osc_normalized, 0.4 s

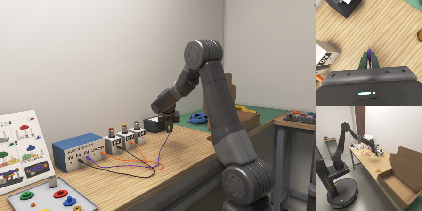R 562 -329 82, 26 -41 -87, -85 -53 0, 10. Base. Camera -119 701 476, 58 -79 -20, -81 -58 -4

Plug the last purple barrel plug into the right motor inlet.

[0.155, 0.180, -0.005, -0.026, -0.022, 0.450, 1.00, 0.000, 0.000, 0.000]
